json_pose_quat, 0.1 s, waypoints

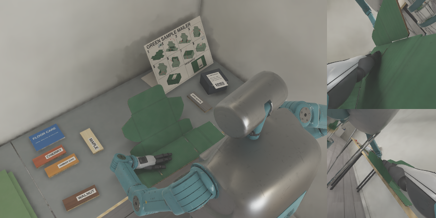R 195 -224 823, 30 44 -85, 55 65 53, 30, tips 56 104 75, 27 143 97, 4 153 102. L 428 100 778, 6 -34 -94, 28 91 -31, 30, tips 56 -104 74, 27 -144 96, 4 -154 102. Base. Camera -261 593 2181, 51 -41 -75, -62 -79 1
{"right": {"position": [0.195, -0.224, 0.823], "rotation": [0.072, 0.324, 0.905, 0.267], "gripper": 0.030, "thumb": [0.056, 0.104, 0.075], "index": [0.027, 0.143, 0.097], "middle": [0.004, 0.153, 0.102]}, "left": {"position": [0.428, 0.100, 0.778], "rotation": [0.056, 0.133, 0.976, -0.166], "gripper": 0.030, "thumb": [0.056, -0.104, 0.074], "index": [0.027, -0.144, 0.096], "middle": [0.004, -0.154, 0.102]}, "base": [0.000, 0.000, 0.000]}

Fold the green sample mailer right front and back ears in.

{"right": {"position": [0.221, -0.224, 0.833], "rotation": [0.000, 0.402, 0.862, 0.309], "thumb": [0.055, 0.104, 0.074], "index": [0.027, 0.144, 0.097]}, "left": {"position": [0.427, 0.104, 0.769], "rotation": [0.059, 0.133, 0.979, -0.141], "gripper": 0.015, "thumb": [0.058, -0.103, 0.075], "index": [0.027, -0.135, 0.106], "middle": [0.005, -0.149, 0.108]}}
